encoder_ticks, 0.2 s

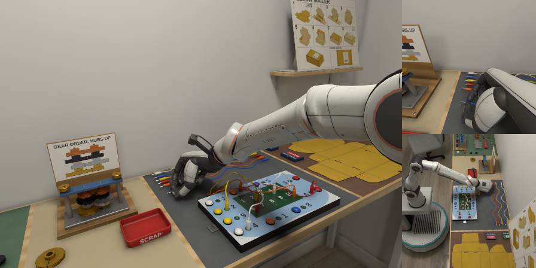R joints 6 15 103 46 34 -34, 732 79 -2, 11 55 -83, 98 -19 1, 0, tips 26 52 154, 26 77 156, 9 62 94, -14 58 85, -30 58 76. Torso joints 296. Base. Camera 90 313 419, 84 -44 -31, -48 -88 -3
2118,2218,3217,2573,2431,1666,0,26,52,154,26,77,156,9,62,94,-14,58,85,-30,58,76,296,0,0,2048

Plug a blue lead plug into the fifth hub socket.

2118,2220,3219,2578,2430,1663,0,26,58,152,27,71,153,9,63,90,-14,59,80,-30,59,73,296,0,0,2048
